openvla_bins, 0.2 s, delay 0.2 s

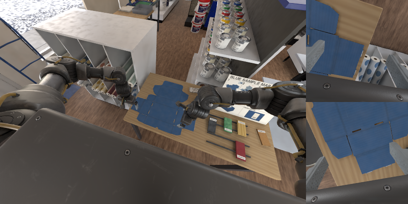R 192 102 672, -9 32 94, 43 -84 33, 110. L -177 28 774, 0 53 85, -95 -27 17, 110. Base. Camera 792, 0 -53 -85

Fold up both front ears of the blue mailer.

139 139 123 117 135 126 255 128 128 128 128 128 128 255 128 128 128
